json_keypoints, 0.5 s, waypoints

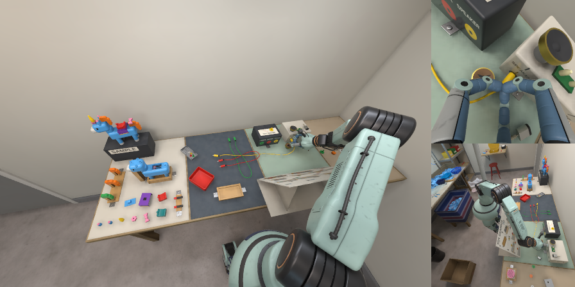R 523 -398 34, 61 21 -76, 31 -95 -2, 1, tips 0 -9 133, 6 3 129, -7 7 134. Base. Camera 43 196 748, 61 -11 -78, -18 -98 0
{"arm": {"points": [448.7, -423.3, 124.8, 519.3, -387.8, 33.8, 525.8, -408.0, 33.4], "thumb": [0.0, -9.1, 132.5], "index": [6.1, 3.2, 129.1], "middle": [-7.0, 6.9, 133.9]}, "base": [0.0, 0.0, 0.000]}

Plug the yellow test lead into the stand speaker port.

{"arm": {"points": [464.0, -423.6, 123.6, 534.7, -389.0, 32.4, 540.8, -408.0, 32.1], "thumb": [0.0, -1.0, 127.6], "index": [1.4, 0.7, 126.2], "middle": [3.9, -2.0, 124.7]}, "base": [0.1, -0.1, 0.000]}
